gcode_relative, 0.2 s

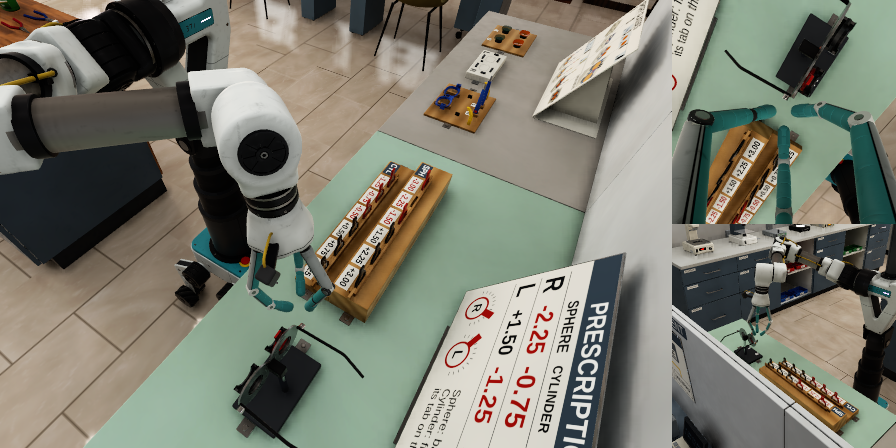R 556 -327 1027, 14 -3 -99, -99 1 -14, 21, tips 0 -17 199, 14 8 199, -15 8 200. Base. Camera 732 -533 1542, -31 55 -78, 85 52 3

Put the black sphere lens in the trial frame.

G91 G1 X6.1 Y40.3 Z-3.0 A-0.3 B-7.1 C-0.1 S21.1
